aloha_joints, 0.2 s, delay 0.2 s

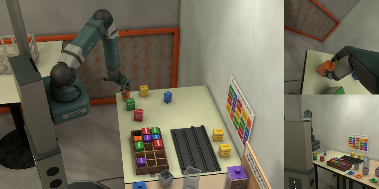R joints -30 57 119 -34 -3, 468 247 62, 2 -3 -100, 85 53 0, 17, tips 14 25 124, 16 70 125, 6 44 67. Torso joints 747. Base. Camera -216 -1348 1356, 36 71 -60, 89 -46 -2
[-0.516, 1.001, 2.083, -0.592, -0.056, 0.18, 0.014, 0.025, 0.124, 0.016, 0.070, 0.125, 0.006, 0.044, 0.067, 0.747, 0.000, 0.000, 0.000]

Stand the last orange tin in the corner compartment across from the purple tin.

[-0.483, 1.035, 2.115, -0.704, 0.414, 0.02, 0.015, 0.030, 0.124, 0.015, 0.066, 0.125, 0.006, 0.044, 0.067, 0.746, 0.000, 0.000, 0.000]
